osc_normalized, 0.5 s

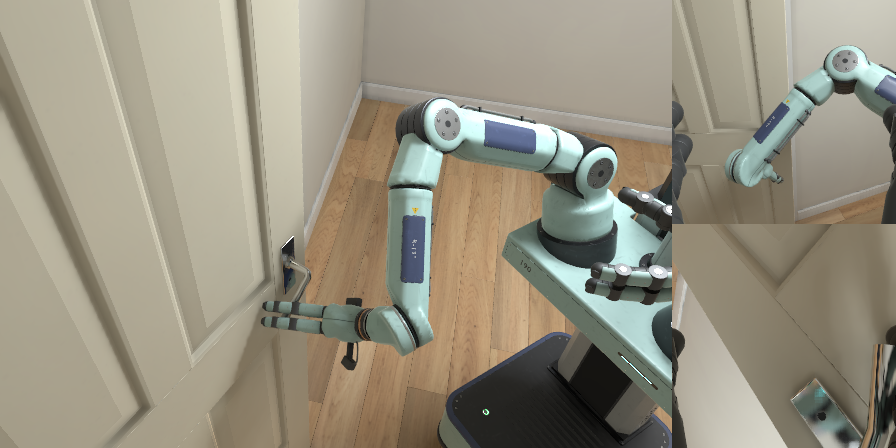R 688 -301 911, 31 -72 -62, 77 -20 61, 152, tips 0 -92 177, 15 92 178, -15 96 176. L 386 62 1345, 47 -88 -8, -88 -48 1, 152, tips 0 92 177, 15 -91 178, -15 -91 178. Camera 1030 332 1950, -38 -58 -72, -85 52 2

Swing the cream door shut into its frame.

[0.252, -0.609, -0.008, -0.015, 0.019, 0.233, -0.92, 0.000, 0.000, 0.000, 0.000, -0.008, 0.003, 0.000, -0.025, 0.010, 0.000, -0.006, 0.000, 0.000, 0.000, -0.001, -1.00, 0.000, 0.000, 0.000, 0.000, 0.000, 0.000, 0.000, 0.000, 0.000]
